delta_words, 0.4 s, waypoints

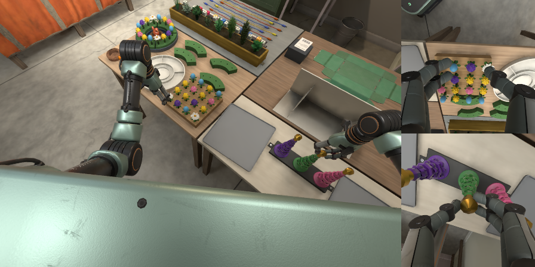R 479 627 221, 0 100 0, 96 0 -27, 17, tips 0 -18 145, 12 16 146, -12 17 146. L -177 586 462, 8 99 8, -74 1 67, 50, tips 0 34 146, 12 -33 147, -12 -33 147. Base. Camera 815, 0 90 44, 100 0 0

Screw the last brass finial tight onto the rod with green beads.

R right 1 cw 38 close 14t500520491i500484494m500485495 L right 0 cw 1 open 1t500500500i500500500m500500500 B500500500
